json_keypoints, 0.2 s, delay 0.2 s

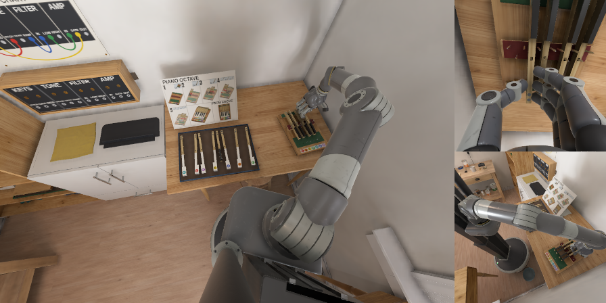R 787 -122 80, 5 10 -99, -52 85 6, 7, tips 0 -17 176, 30 13 178, 0 13 178, -30 13 178. Base. Camera 0 172 918, 42 11 -90, 25 -97 0
{"arm": {"points": [781.1, -134.3, 199.6, 793.9, -133.6, 79.5, 780.0, -110.8, 81.2], "thumb": [0.0, -16.7, 175.6], "index": [30.3, 13.5, 178.4], "middle": [0.0, 13.4, 178.2], "ring": [-30.3, 13.1, 178.2]}, "base": [0.0, 0.0, 0.000]}

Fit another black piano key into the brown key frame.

{"arm": {"points": [780.9, -134.1, 199.9, 795.1, -135.5, 79.7, 778.5, -108.6, 81.6], "thumb": [0.0, -20.0, 176.0], "index": [30.3, 16.4, 178.6], "middle": [0.0, 16.3, 178.3], "ring": [-30.3, 16.2, 178.5]}, "base": [-0.1, 0.0, -0.001]}
